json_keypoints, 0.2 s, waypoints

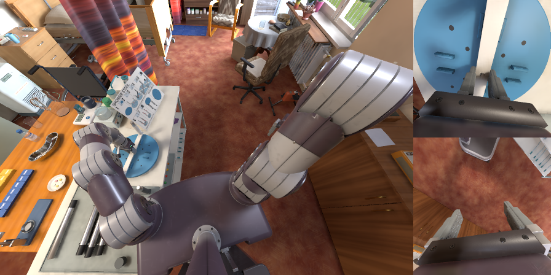R 204 -418 395, -1 0 -100, 85 53 -1, 94. L 515 364 70, 1 0 -100, 40 92 0, 30. Base. Camera 7 -18 928, 48 -14 -87, -27 -96 0
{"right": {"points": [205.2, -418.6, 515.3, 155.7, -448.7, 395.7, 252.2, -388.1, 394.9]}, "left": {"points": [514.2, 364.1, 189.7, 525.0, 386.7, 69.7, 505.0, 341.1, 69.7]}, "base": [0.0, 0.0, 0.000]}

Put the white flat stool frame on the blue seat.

{"right": {"points": [205.1, -419.0, 515.2, 155.6, -449.0, 395.6, 252.1, -388.3, 394.8]}, "left": {"points": [513.9, 363.4, 182.8, 518.7, 372.5, 62.8, 510.6, 354.0, 62.8]}}
